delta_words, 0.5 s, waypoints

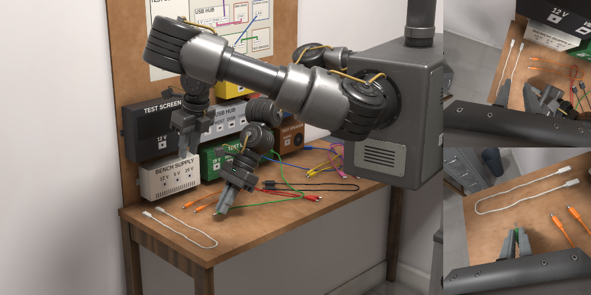R -18 740 1538, -48 82 -32, -56 0 83, 9. L -100 565 1514, -18 97 18, 69 0 72, 26. Base. Camera 780, -1 35 94, 100 2 0

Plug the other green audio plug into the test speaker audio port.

R right 107 up 32 away 158 cw 33 close 4 L right 1 up 1 away 1 tipaway 0 B500500500
